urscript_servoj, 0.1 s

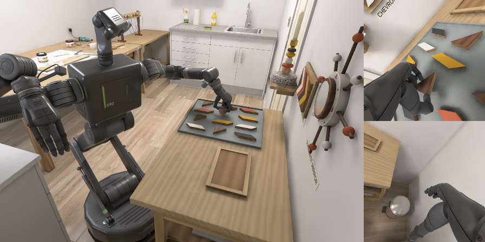R joints 126 88 -73 132 -84 97 -136, 331 -340 259, 0 0 -100, 100 0 0, 96, tips 15 -12 123, 21 106 124, 4 106 125, -13 107 122, -28 104 102. L joints -43 59 59 121 66 -68 15, 336 517 31, 0 0 -100, -98 -18 0, 22, tips 17 -20 107, 17 -72 108, 6 -44 64, -10 -41 57, -22 -41 52. Torso joints 212. Base. Camera 964 -464 663, -59 61 -53, 71 71 2
servoj([2.1982, 1.5411, -1.2759, 2.3078, -1.4692, 1.6891, -2.3700]) # right
rq_move(0) # right
set_thumb([0.015, -0.012, 0.123]) # right
set_index([0.021, 0.106, 0.124]) # right
set_middle([0.004, 0.106, 0.125]) # right
set_ring([-0.013, 0.107, 0.122]) # right
set_little([-0.028, 0.104, 0.102]) # right
servoj([-0.7427, 1.0350, 1.0215, 2.1065, 1.1568, -1.1834, 0.2612]) # left
rq_move(195) # left
set_thumb([0.017, -0.020, 0.107]) # left
set_index([0.017, -0.072, 0.108]) # left
set_middle([0.006, -0.044, 0.064]) # left
set_ring([-0.010, -0.041, 0.057]) # left
set_little([-0.022, -0.041, 0.052]) # left
set_torso([0.212])
set_base([0.000, 0.000, 0.0000])

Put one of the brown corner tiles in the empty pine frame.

servoj([-0.7164, 1.1141, 1.0062, 2.1167, 1.1757, -1.2055, 0.3095]) # left
rq_move(234) # left
set_thumb([0.016, -0.024, 0.105]) # left
set_index([0.018, -0.067, 0.106]) # left
set_middle([0.006, -0.045, 0.062]) # left
set_little([-0.021, -0.041, 0.052]) # left
